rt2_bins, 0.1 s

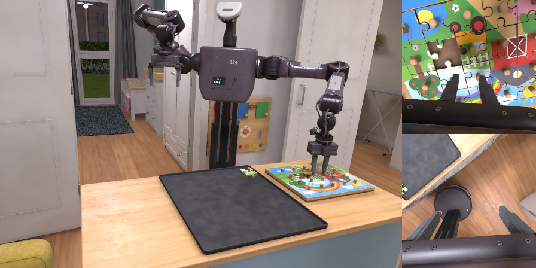R 367 -247 385, 0 0 -100, 0 -100 0, 110. L 393 446 69, 0 0 -100, -24 97 0, 36. Base. Camera 1642 121 547, -95 -14 -28, -16 99 5

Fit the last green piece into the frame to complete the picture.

0 128 128 128 128 128 128 0 126 107 130 128 128 128 172 128 128 128
